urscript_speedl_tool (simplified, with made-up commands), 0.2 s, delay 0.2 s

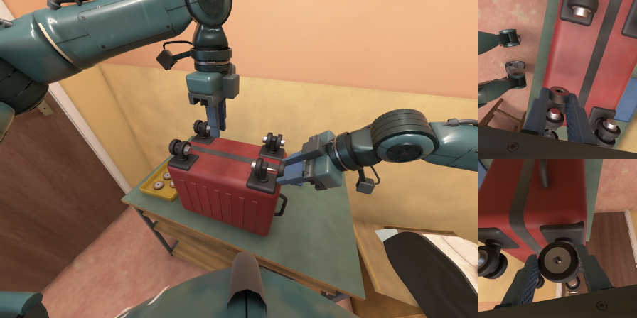R 113 276 278, -58 72 38, -34 22 -92, 48. L -47 183 322, -1 100 1, 34 0 94, 22. Base. Head 2 41. Camera 591, 0 65 76, 100 0 0

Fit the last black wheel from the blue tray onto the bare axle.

right: speedl(in_tool([-0.025, 0.001, 0.026, 0.00, 0.00, 0.00]), a=5)
right: rq_move(167)
left: speedl(in_tool([0.000, 0.000, 0.000, 0.00, 0.00, 0.00]), a=5)
left: rq_move(254)
set_base([0.000, 0.000, 0.00])
set_head([0.00, 0.00])
